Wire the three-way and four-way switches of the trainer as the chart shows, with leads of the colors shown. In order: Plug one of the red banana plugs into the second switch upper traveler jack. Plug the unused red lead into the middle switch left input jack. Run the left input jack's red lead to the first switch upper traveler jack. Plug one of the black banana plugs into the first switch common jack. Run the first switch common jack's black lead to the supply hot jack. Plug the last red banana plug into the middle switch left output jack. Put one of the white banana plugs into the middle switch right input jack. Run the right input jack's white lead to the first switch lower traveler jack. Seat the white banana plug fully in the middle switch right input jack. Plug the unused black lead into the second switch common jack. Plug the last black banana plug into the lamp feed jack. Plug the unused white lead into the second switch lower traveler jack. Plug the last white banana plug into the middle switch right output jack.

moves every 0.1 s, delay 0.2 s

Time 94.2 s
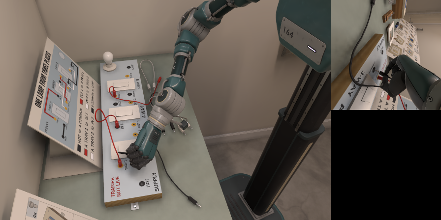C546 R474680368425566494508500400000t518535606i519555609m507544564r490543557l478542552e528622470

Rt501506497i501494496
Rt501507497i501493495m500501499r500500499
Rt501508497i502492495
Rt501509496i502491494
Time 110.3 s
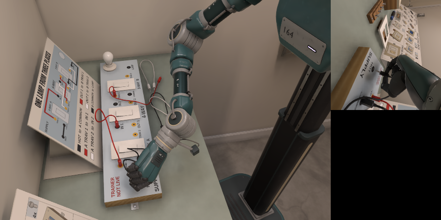C546 R477680351427568506487495401001t517534606i519556608m507544564r490543556l478541551e520623451

hold
hold
R502501500t501504498i501494496
R503502500t501505498i501493496m500501499
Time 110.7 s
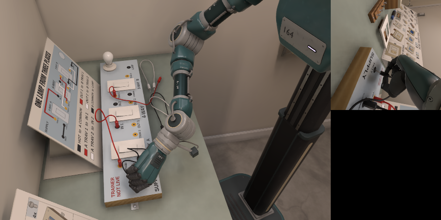C546 R477681351427568506487494401001t517534606i519556608m507544564r490543556l478541551e520623451

Rt502506497i502492495
R504503500t502507497l500501500
R505504501t502508497i502491495
R506504501
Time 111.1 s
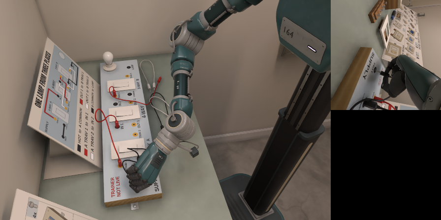C546 R477681351427568506487494401001t517535605i520556608m507545563r490543556l478541551e520624451

R508503502501500502500
R510502503501500505500
R512501502501500511500
R513502500502500516500e514511497
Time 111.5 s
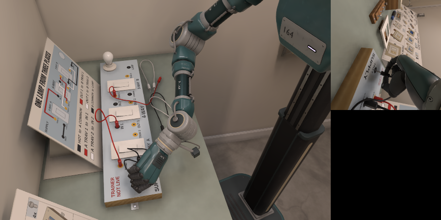C546 R479681351425566506487494401000t516535605i520556608m507545563r490543556l478542551e522625452

R512503498503500519500e514512493
R510504498502500518500
R507504500502500512500
hold
